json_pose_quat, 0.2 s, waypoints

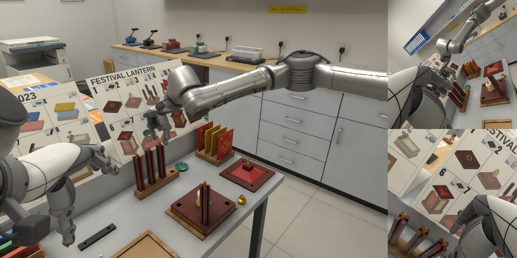R 785 13 181, 0 0 -100, 100 0 0, 21, tips 14 25 134, 16 77 136, 7 47 80, -11 43 71. L 522 353 304, 17 -29 -94, -48 81 -34, 104, tips 9 10 133, 25 -112 135, 6 -113 135, -11 -113 131. Base. Camera 187 463 584, 63 -64 -45, -72 -69 -2
{"right": {"position": [0.785, 0.013, 0.181], "rotation": [0.001, 0.706, 0.709, -0.001], "gripper": 0.021, "thumb": [0.014, 0.025, 0.134], "index": [0.016, 0.077, 0.136], "middle": [0.007, 0.047, 0.080], "ring": [-0.011, 0.043, 0.071]}, "left": {"position": [0.522, 0.353, 0.304], "rotation": [0.045, -0.258, 0.951, -0.166], "gripper": 0.104, "thumb": [0.009, 0.010, 0.133], "index": [0.025, -0.112, 0.135], "middle": [0.006, -0.113, 0.135], "ring": [-0.011, -0.113, 0.131]}, "base": [0.000, 0.000, 0.000]}

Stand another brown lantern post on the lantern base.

{"right": {"position": [0.785, 0.014, 0.181], "rotation": [-0.002, 0.701, 0.713, 0.000], "thumb": [0.014, 0.024, 0.134]}, "left": {"position": [0.522, 0.352, 0.304], "rotation": [0.046, -0.256, 0.951, -0.165]}}
